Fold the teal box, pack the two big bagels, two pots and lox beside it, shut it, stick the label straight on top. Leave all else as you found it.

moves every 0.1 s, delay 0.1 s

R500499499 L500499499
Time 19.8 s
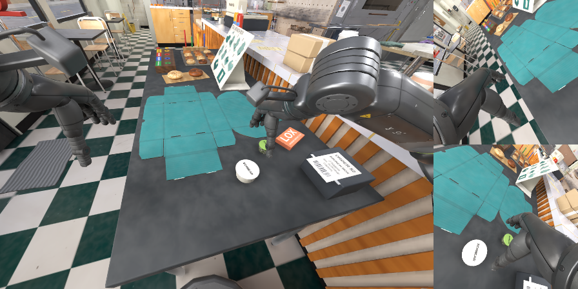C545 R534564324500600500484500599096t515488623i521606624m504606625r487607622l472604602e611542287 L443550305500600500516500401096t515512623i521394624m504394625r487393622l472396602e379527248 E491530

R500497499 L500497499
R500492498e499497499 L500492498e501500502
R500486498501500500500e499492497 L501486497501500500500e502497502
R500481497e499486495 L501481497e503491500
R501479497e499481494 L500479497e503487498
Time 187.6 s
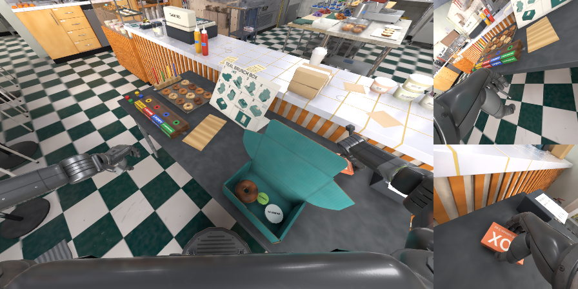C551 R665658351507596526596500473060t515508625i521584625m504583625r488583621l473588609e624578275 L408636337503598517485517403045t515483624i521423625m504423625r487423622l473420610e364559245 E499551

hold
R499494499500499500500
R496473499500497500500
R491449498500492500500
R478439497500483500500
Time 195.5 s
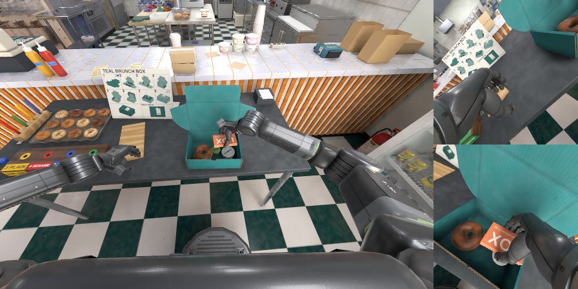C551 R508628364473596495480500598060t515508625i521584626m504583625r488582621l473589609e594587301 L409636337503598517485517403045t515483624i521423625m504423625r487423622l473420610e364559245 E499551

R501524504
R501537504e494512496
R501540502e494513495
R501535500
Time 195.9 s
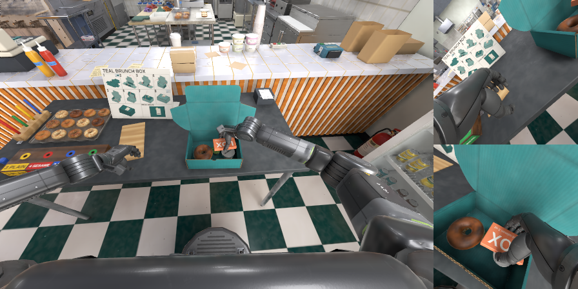C551 R508641365473596494479500598060t515508625i521583626m504583625r488582621l473589609e592591299 L409636337503599517485517403045t515483624i521423625m504423625r487423622l473420610e365559245 E499551

R501527499
R501516499
R501507499
hold
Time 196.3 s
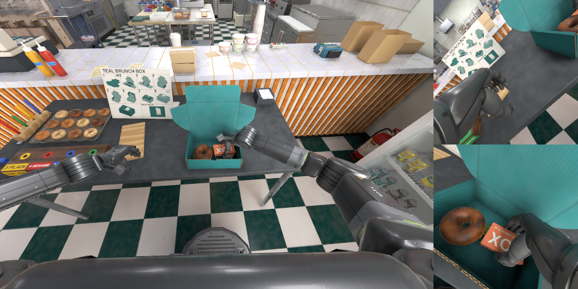C551 R508649365473596495479500598060t515508625i521583626m504583625r488582621l473589609e591594298 L409636337503598517485517403045t515483624i521423625m504423625r487423622l473420610e365559245 E499551

hold
Rt500507500i500496500m500498500r500499500l500501500
Rt500499500i500499500m500499500r500499500l500501500
Ri500501500m500501500r500501500
R501500499t500499500i500502500m500502500r500502500l500501500
Rt500499500i500503500m500503500r500503500l500502499
Rt500498500i500503500m500503500r500504500l500503499
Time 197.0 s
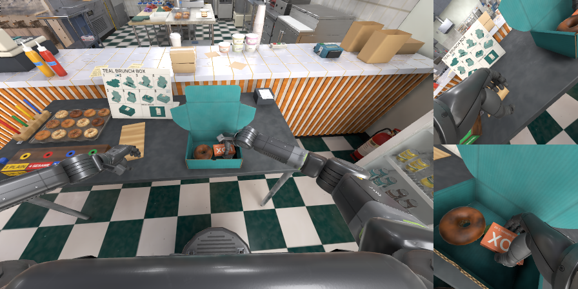C551 R508649365473596494480500598065t515506624i521586626m504585625r488584621l473590609e591594298 L409636337503598517485517403045t515483624i521423625m504423625r487423622l473420610e365559245 E499551

Rt500493500i500508500m500509500r500510500l499507497
Rt500494500
Rt500496500l500502499
Rr500502500
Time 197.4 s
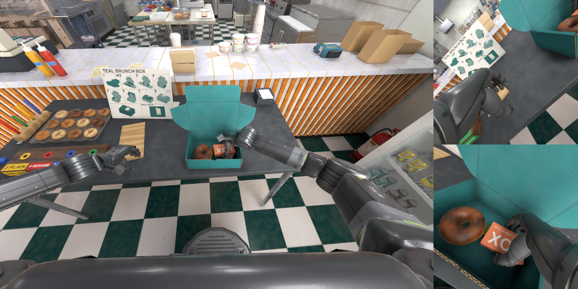C551 R508649365473596495480500598079t515500625i521593626m504593625r488594621l473593608e591594298 L409636337503598517485517403045t515483624i521423625m504423625r487423622l473420610e365559245 E499551

R501490499l499502499
R501474498
R501458496
R501449493
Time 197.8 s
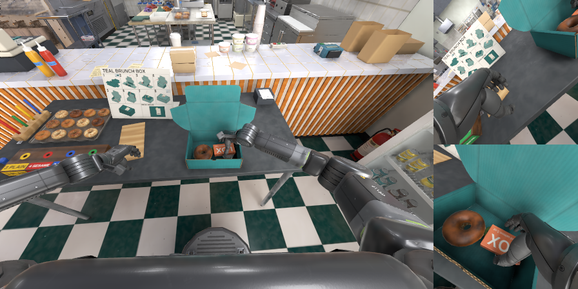C551 R508640365473596495480500598079t515499625i521594626m504594625r488594622l473592608e592592299 L409636337503598517485517403045t515483624i521423625m504423625r487423622l473420610e365559245 E499551

R501457492e509481507
R501476494e505488505
hold
hold
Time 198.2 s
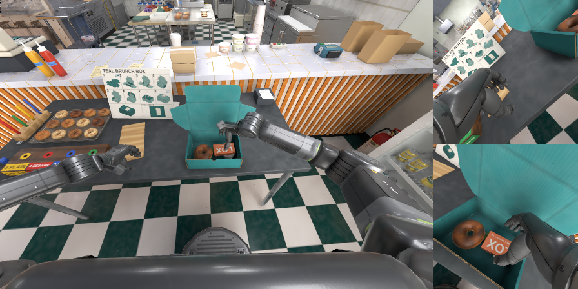C551 R508629363473596495480500598079t515499625i521594626m504594625r488594622l473592608e595587300 L409636337503598517485517403045t515483624i521423625m504423625r487423622l473420610e365559245 E499551

R501499500
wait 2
R501499499
R502498499
hold
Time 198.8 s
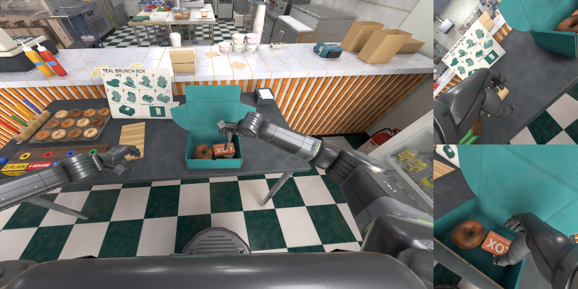C551 R508629363473596495480500598079t515499625i521594626m504594625r488594622l473592608e595587300 L409636337503598517485517403045t515483624i521423625m504423625r487423622l473420610e365559245 E499551

hold
hold
R503476493509504497500t500497500i500504500m500504500r500504500l499507497 L517488514503489491500t500502500i500497500m500498500r500497500l500498500
R504453489517507494500t500491499i499506500m500509500r500509500l500507497 L533477529506478482500t500508500i500492500m500492500r500492500l500492500
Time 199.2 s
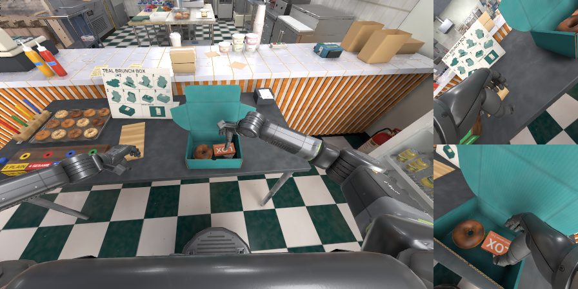C551 R509627362475597498481497598081t515499625i521595626m504595625r488595622l473593608e596586300 L411635338506598518490519402046t515484624i521423625m504422625r487422622l473420610e365560246 E499551

R501438492521508493500t500489498i500511498m500512500r500512500l499510495 L542470538508472476500t500513500i500486500m500487500r500486500l500491500
R497437500521508494500l499509495 L540471537509472476500t500517500i500483500m500484500r500484500l500489498
R491435508520508495500e483481519 L539473533510472475500t500518500i500483500m500483500r501485500l500488495
R488434513520508496500i500502500m500501500e478478522 L536474530511473474500t500517499i500485499m500484500r501487500l499485493
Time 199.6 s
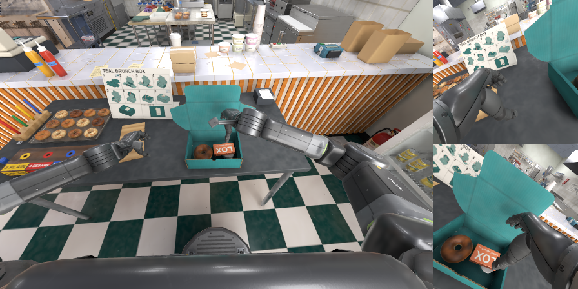C551 R508602363484594529491470595096t515488623i521605624m504606625r488607622l473600604e593581304 L427623354527589536535526410083t515502625i521403626m504404626r487404622l473407608e370573257 E499551

R488435514520507496500e476477521 L534475526512474474500r500491500l499488494
R489442513520507496500e478480518 L532477523513474474500r500493500l499493496
R492460514519507495500 L531480518513475473500l500498499
R495481519518506495500 L528483514514476473500
